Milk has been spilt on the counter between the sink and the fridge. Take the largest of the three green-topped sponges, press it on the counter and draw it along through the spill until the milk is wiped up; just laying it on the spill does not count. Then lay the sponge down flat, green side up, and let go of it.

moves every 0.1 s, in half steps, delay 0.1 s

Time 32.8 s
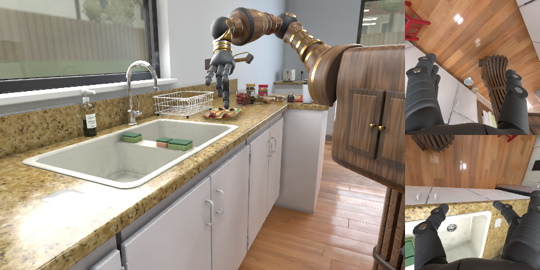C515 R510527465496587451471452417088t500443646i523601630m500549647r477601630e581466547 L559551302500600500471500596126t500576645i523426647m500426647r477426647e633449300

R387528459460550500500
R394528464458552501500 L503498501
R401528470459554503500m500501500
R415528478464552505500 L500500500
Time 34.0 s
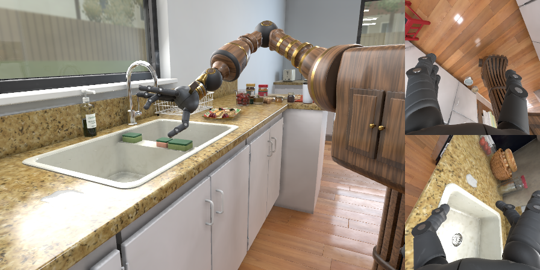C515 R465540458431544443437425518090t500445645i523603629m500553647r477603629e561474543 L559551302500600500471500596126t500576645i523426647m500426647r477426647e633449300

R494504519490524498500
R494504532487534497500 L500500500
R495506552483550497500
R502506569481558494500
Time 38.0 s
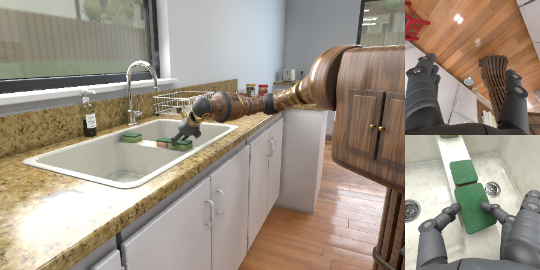C515 R472581545457570558567482572032t500468644i523598633m500518643r477598633e572545553 L559551302500600500471500596126t500576645i523426647m500426647r477426647e633449300

Rt500510498i500494504m500490498r500494504
Rt500504500i500496503m500500503r500496503
R502490499t500501501i500497502m500503504r500497502
R504478498t500500501m500503503
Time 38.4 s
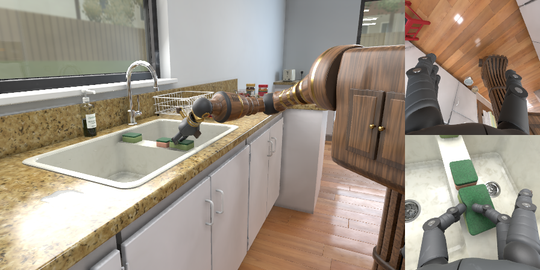C515 R472581545457570558567482572011t500478643i523589640m500507642r477589640e572545553 L559551302500600500471500596126t500576645i523426647m500426647r477426647e633449300

R504458498t500500501i500502498m500503502r500502498
R505436497i500504497r500504497
R505444497t500497502i500509493m500515503r500509493
R504474498t500491501i500511492m500520502r500511492
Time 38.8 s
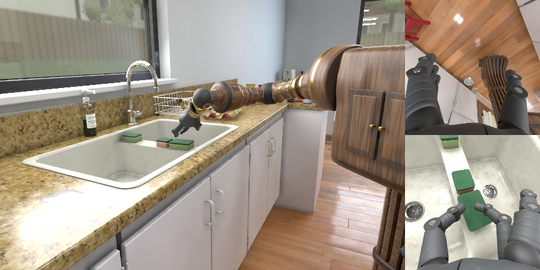C515 R473571544457569558567481572015t500478644i523591638m500510644r477591638e570534556 L559551302500600500471500596126t500576645i523426647m500426647r477426647e633449300

Rt500491501i500510492r500510492
hold
hold
hold
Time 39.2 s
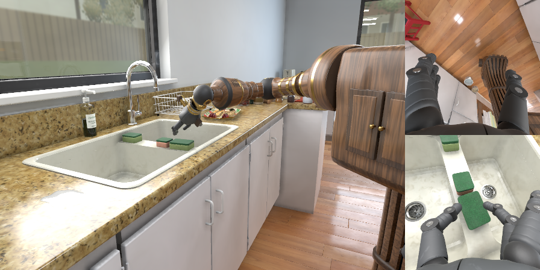C515 R473569544457570558567482572040t500470645i523601630m500528646r477601630e570529557 L559551302500600500471500596126t500576645i523426647m500426647r477426647e633449300

Rt500497500m500503500
Rt500489500m500511500
Rt500481500m500519500
Rt500476500m500523500
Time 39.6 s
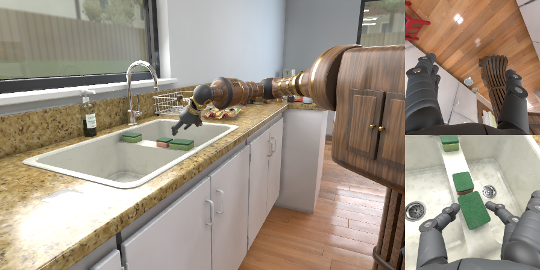C515 R473569544457570558567482572054t500464645i523602630m500536646r477602630e570529557 L559551302500600500471500596126t500576645i523426647m500426647r477426647e633449300

Rm500517500
hold
hold
hold
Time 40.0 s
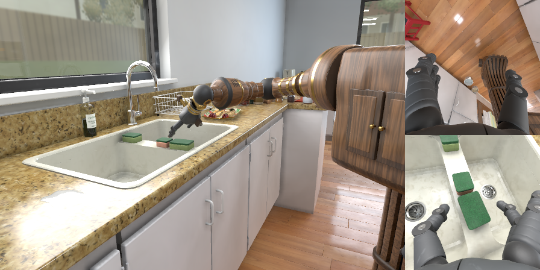C515 R473569544457570558567482572093t500444645i523602629m500555647r477602629e570529557 L559551302500600500471500596126t500576645i523426647m500426647r477426647e633449300

hold
hold
hold
R504514507500508500500
